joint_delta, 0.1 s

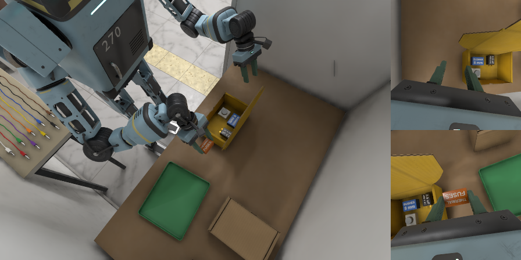R joints 37 22 -41 108 11 -94 52, 498 -173 121, 54 -9 -84, -17 -98 0, 54. L joints 39 11 -17 100 25 -96 6, 541 162 169, 44 -24 -87, -34 -94 9, 45. Torso joints 516. Base. Camera 608 -405 876, -21 33 -92, 89 46 -4

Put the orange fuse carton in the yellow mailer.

R526437453470471472525498 L500500500501500499500500 B500500500
